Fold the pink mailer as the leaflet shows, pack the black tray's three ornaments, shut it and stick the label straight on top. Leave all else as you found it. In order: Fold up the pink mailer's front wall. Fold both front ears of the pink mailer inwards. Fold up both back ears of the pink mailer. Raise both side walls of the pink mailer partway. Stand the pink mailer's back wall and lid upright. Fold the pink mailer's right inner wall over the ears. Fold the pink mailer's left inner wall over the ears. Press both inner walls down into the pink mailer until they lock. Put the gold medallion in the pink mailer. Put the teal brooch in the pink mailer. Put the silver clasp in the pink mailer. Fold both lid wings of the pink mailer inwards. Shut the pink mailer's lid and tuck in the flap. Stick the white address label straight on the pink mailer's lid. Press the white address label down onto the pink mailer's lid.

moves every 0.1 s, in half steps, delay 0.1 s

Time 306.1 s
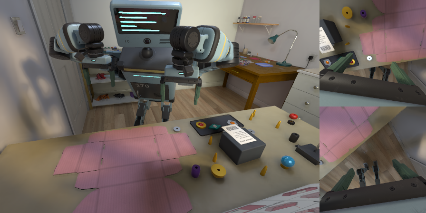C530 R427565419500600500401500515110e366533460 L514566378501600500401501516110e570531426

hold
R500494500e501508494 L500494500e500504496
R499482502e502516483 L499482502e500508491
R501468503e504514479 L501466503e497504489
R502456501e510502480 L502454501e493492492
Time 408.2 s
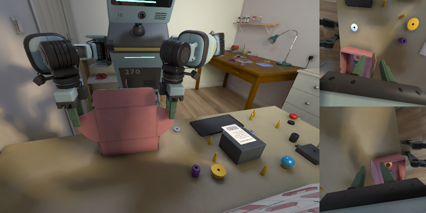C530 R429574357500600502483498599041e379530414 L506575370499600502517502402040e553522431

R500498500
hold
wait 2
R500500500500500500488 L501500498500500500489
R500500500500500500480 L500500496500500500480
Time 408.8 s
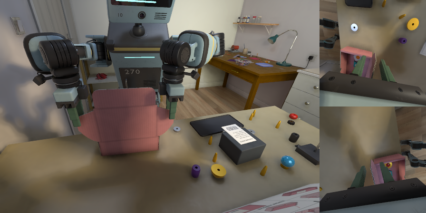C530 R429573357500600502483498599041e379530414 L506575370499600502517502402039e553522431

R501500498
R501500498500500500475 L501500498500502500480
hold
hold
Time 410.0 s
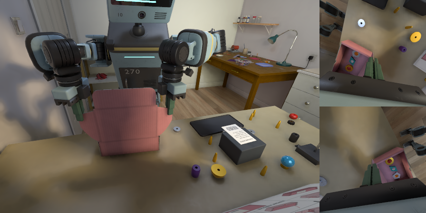C530 R429573361500600501517499599002e377530415 L505575373500600501548501413002e554519432

R514500521498562499500e488492505 L485500519498436499500
R517502520498562499500 L482500518498436499500
R518502521496564498500 L478502516498436499500
R518504521496564498500 L477504513497436501500
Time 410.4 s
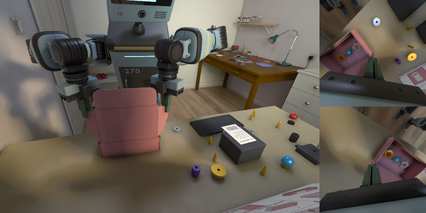C530 R433573366501600499564500576002e374528416 L501575377501600498587498450002e555515433

R521502516495564497500 L477502510497436501500
R523502512495564497500 L476502508496436503500
R526504511493564496500 L477504506496436503500
R526504511491562495500e502494501 L476504503494438503500
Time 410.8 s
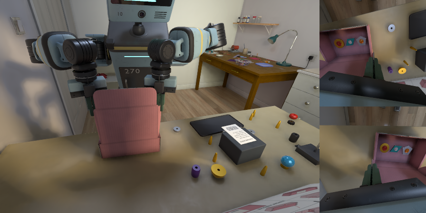C530 R438574370501600495592501538002e374528416 L495575379502600494600498495002e552513433

R521508511486552493500e490492506 L479508505487448504500e491482504
R516512513478540491500 L486512509480458503500
R509518514471522491500 L493518514470476500500
R502524514463510492500 L500524518465490498500
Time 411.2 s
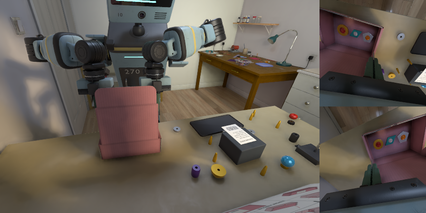C530 R441576372503599483599499511002e372527417 L492577381504598482597501524002e551510434

R498528517461502493500 L502528517464496495500
R497528514461500493500 L503530515464498495500
R499530511461502493500 L504532513464498495500e502500501
R500530509463502492500 L505532512464498495500e502518492
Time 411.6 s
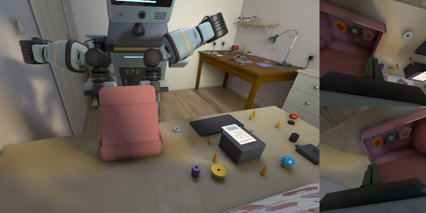C530 R442581376508589456599496511002e364530420 L492583384509589455597503525002e553505437

R499530506463500492500 L506532510466498496500e495522488
R498532504465500493500 L505534507467498494500
R499532502465502493500 L504534505467498494500
R500530500465502493500 L504534505468498497500
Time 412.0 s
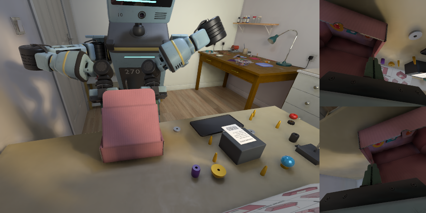C530 R442589377513572432599494512002e359538422 L492590386514571431597505524002e549510433

R501526498471500494500e499536502 L505530503472500497500
R499520497478500495500e499524502 L504522502479500498500
R498510499488502496500 L502514501
hold
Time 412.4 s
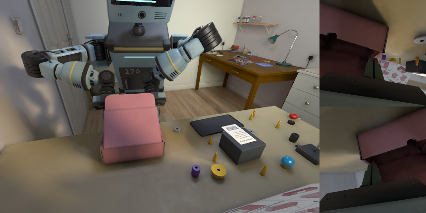C530 R443593378515559421599493514002e359544422 L492594386515559420597507523002e545515430

R499500497498500499500
hold
hold
L504502502501502498510
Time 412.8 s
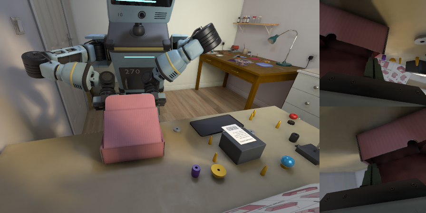C530 R443593378516559421599492514002e359544422 L492595386515558420597507523002e545515430

L504500505502504496520
L503492515505506491500
L504482527507506486500
L518476543514506478500
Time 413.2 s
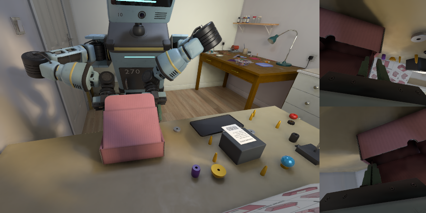C530 R443593377515559421599492514002e359544422 L493593389516559421598501520022e545514431

L539472552521506468500e519468519
L564468533534514457500e544460532
L575466507545524453500e556448545
L551452484546532463500e551446549
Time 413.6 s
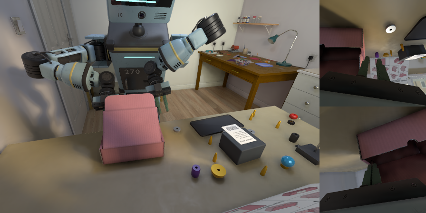C530 R443593377515559421599492514002e359544422 L505586397528570435594467505022e553503438

L517440471544538476500e538456544
L495436466542542484500e528472533
L479442471543548486500e526510507
R500500500 L467448476542552488500e520540483
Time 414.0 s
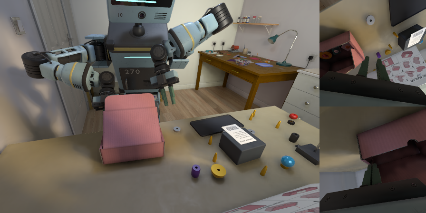C530 R443593377515559421599493514002e359544422 L506573390522585453584459464022e560498444

L449460485546558490500e495552466
L421472492549566492500e455540456
L402480498548572498500
L394480501546574503500
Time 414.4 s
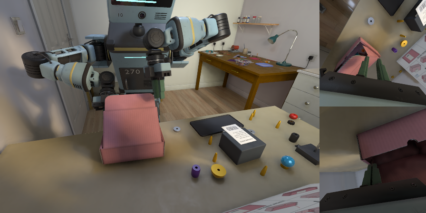C530 R443593377515559421599493514002e359544422 L490566388509597479553478418022e552506436

R498500499499500502510 L411492501537564506500
R497500501498498504508 L435514500528550508500
R495494509499496506513 L462530500517530507500
R492484520501494512500 L484538501505512503500
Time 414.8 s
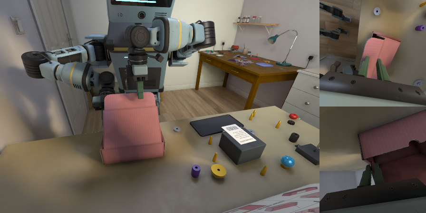C530 R442593378515559421599496515012e358544422 L475567388501600500520500402022e540514429

R474476532503494524500 L497530501
R448474536506494537500 L501514498
R426480516514488548510e467448524
R416492483525476556500e461442532
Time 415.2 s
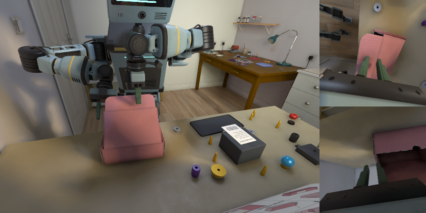C530 R434588384506563423597516520028e356538424 L474571388500600500519500402022e540516429

R433498460535462554518e470436532
R462498456540454541500e487446520
R486494457540448532522e503456508
R506500463538442527500e522464493
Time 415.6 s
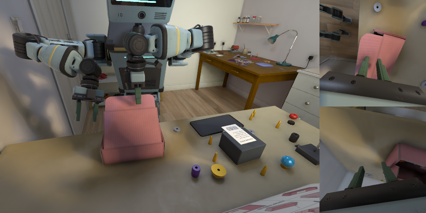C530 R422587375501584445571538559064e351524430 L474571388500600500519500402022e540516429

R522506471540438523521
R534514477540434519500
R546518481538430513500
R549520485537430508515
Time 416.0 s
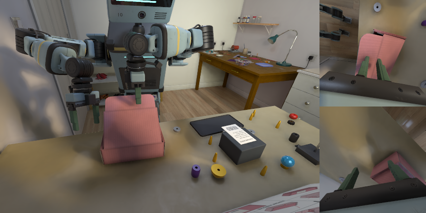C530 R429590369508596474528523593085e360522424 L474571388500600500519500402022e540516429

R548518486535432502500
R540516489528442499507
R527512491518460496500
R513506496511476497500
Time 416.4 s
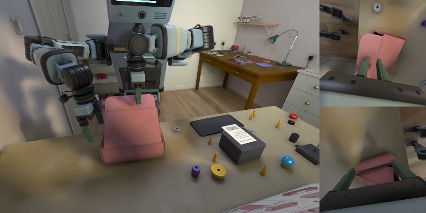C530 R438593367514599500487502599105e372528417 L474571388500600500519500402022e540516429

R505502498505488498500
R503502499
hold
hold
hold
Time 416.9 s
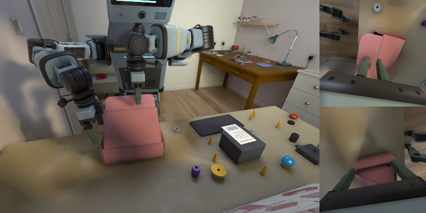C530 R438593366514599503482500598105e374529416 L474571388500600500519500402022e540516429

R503518499499498502500
R506536497 L501504503
R505540498 L498516512
R502530501 L495530522500498500500
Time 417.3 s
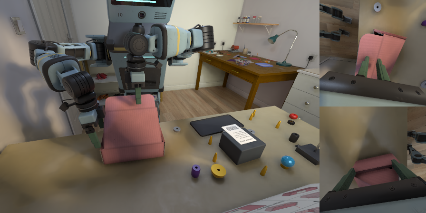C530 R439598366514599503481500598105e375532415 L474573389500600500519500402022e540516429

R500528500 L491540529
L491546534
L492550532
L493552530
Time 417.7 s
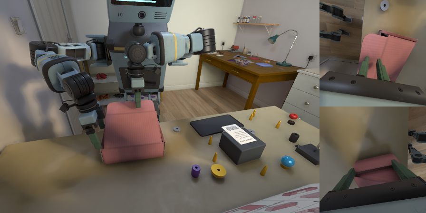C530 R439598366515599503481500598105e375532415 L473581396501600500519499402022e542518428

L495554527
L494554524e500518496
L495554522e502518496
L495552518e502520496
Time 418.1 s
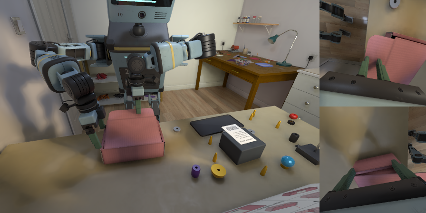C530 R439598366515599503481500598105e375532415 L471592402500600500519500402022e543523427

Re503502499 L498550512e500520496
L497544510
L497542510
L495548518
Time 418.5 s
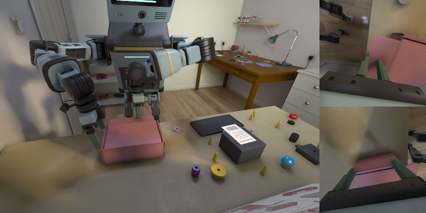C530 R439598366515599503481500598105e375531415 L471601404500600498520498402023e542526427

L496554521
L498552517
L498548508
L499540502
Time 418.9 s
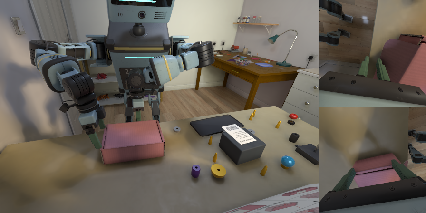C530 R439598366515599503481500598105e375531415 L470609409500600499519499402022e542531426

L500512496
L502478492
L503460486
L503458481497500501500
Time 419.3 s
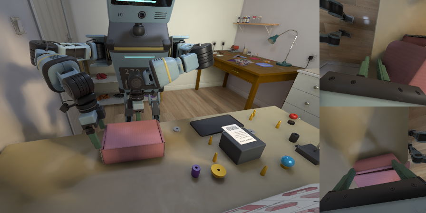C530 R440598366515599503481500598105e375531415 L470609409500600500519500402021e542531426

L504460475494498499500
L506462467491498500500e502468505
L507466461489500499500
L506470458488500498500
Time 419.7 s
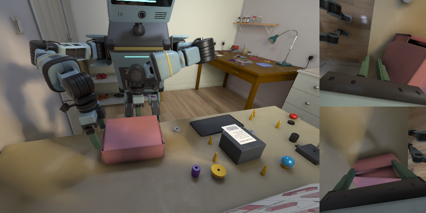C530 R440598366515599503482500598105e375531415 L471601404501600495519495402021e542526427

L505478455488500498500
L507484452488500498500
L506490454488500498500
L506498458488500498500
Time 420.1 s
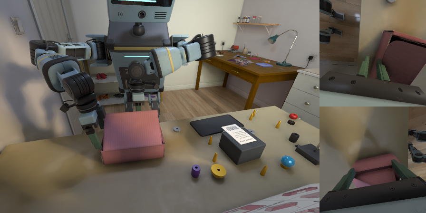C530 R440598366515599503482500598105e375531415 L473598396503599486519486403022e542523427

L504510471
L501520485
L500524496
L500524500
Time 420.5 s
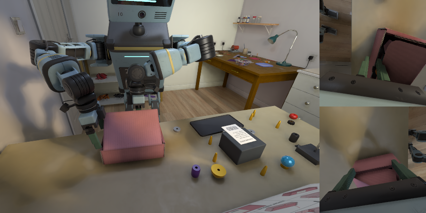C530 R440598366515599503482500598105e375531415 L473600393503599483519483403022e541525427

L500518500
hold
hold
R494508499
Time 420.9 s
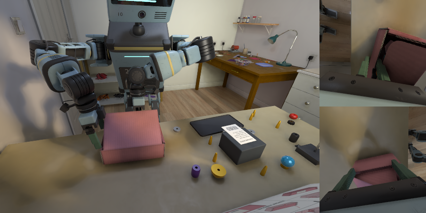C530 R440598366515599503482500598105e375531415 L473602394503598482519482403022e541526427

R492486494
R494450481
R500418470499500502496
R514410460498500504500
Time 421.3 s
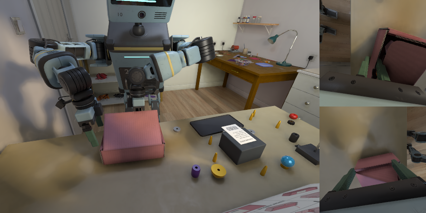C530 R439588362514599503481500598105e377527415 L473603393503598483519483403022e541526426

R534422452498500508485
R560460463496500516500
R576502483495500522500
R554532496496500516500
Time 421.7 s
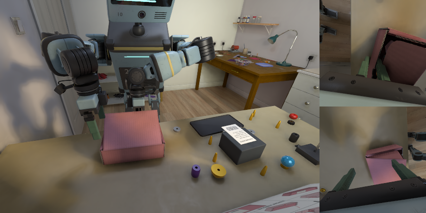C530 R448578355505600501481500598102e391523413 L473603393503598483519483403022e541526426

R520546501
R499546506
R496536512500500500500
R498532512
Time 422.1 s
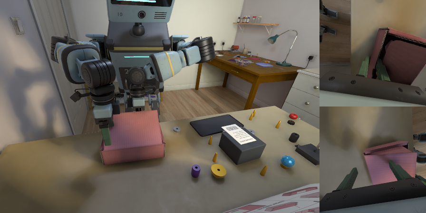C530 R453586356501600500481500598090e399527412 L473603393503599483519483403022e541526426

R498538512 L500498500
R498536508 L499484497
R498530504 L502466496
R500530504 L500448504
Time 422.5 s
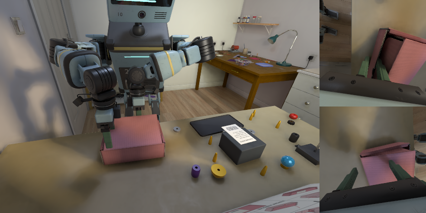C530 R452591358500600501481499598090e398529412 L473601394503599484519483403022e541526427

R502532505 L497438514
R500534504e496506498 L496442521
R499530502 L496454521498500499500e502466510
R498510499 L500472513
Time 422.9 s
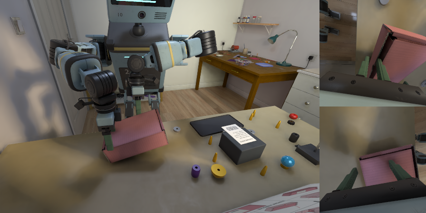C530 R453595359501600502481498598091e398530412 L472589397503599483518483403023e543519429

R496486495
R498470495
R501462498 L499500502500500500500
R500476500
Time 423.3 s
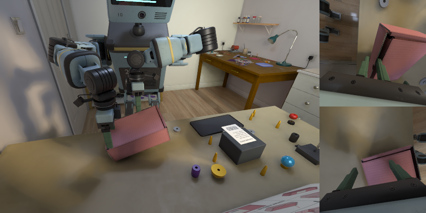C530 R452591359500600500481500598090e397528412 L473587398503599483519483403022e543517429

hold
hold
hold
R491496500502500496492 L523502503495498497500
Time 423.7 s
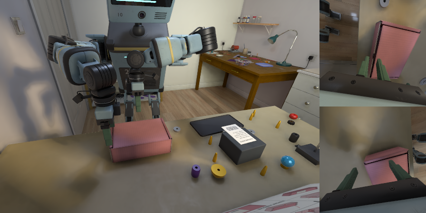C530 R452589359500600500481500598090e397526412 L472587398503599483518483403022e543517429

R481494501502498492476 L550504503488498496500
R469492504503496486500 L581508504482496495500
R461490505504496479472 L605510505477494492506
R453490505505496478500 L621510506473494491500e590482544
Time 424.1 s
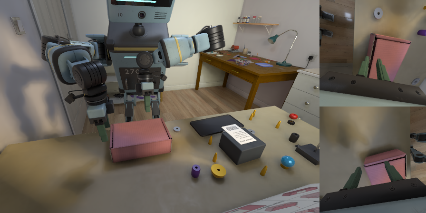C530 R446587359510599502479500598053e386527413 L489589399508595471520470407024e556515434

R450488505506496476481 L626510509472494490500
R454490506505496478500 L626510509471494491500
R461490505505496482494 L627510507471494491500e594512562
R474494502505498487500 L625512506471494491500e593526569
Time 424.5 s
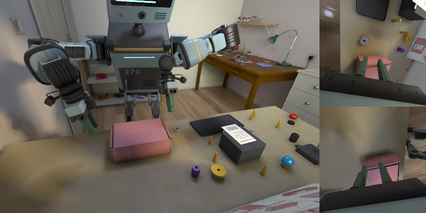C530 R437585360525597506477500597028e375529416 L513591401514587453521451415028e572514443

R481496501503498490500 L625510506471494491504e598552580
L627510507471494491500e600568597
L630510507471494491500e596576615
Re501496498 L628510506471494491500e582582628
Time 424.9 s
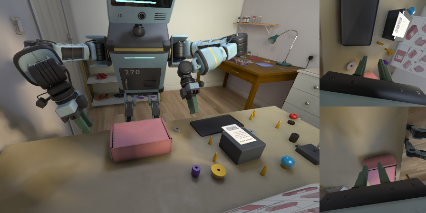C530 R433584360530595508475500597028e370531418 L540593403521574436521433429032e594524461

L623512503471496491500
L598518490478496495500
L571518472484498496500
L549520462490498497500
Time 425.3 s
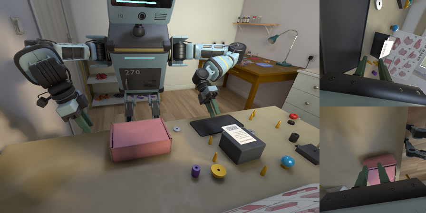C530 R434584361530595508475500597028e370530418 L566597401526559424519419444032e608540489

L527520465e499530502
L511514474e498540499
L506510488e497532501
L503504495e499516502
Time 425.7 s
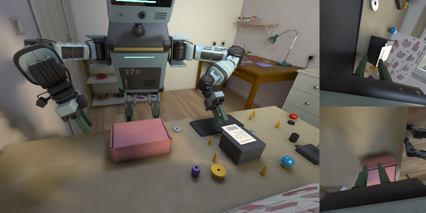C530 R434584360530595508475500597028e370530418 L570600395527558423519418446032e608546489

Le500502500
hold
hold
hold
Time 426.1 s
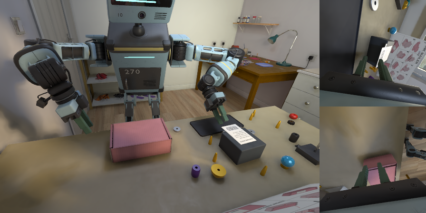C530 R434584360530595508475500597028e370530418 L570600395527557423519418446032e608546489

hold
L502498488
L507498474
L509496469
L509494469
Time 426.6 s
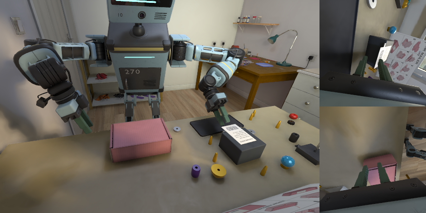C530 R434584360530595508475500597028e370530418 L571600391527557423519418446032e607546487

L509494471
L508496472500502500491
L507494483
L503490495500500500477
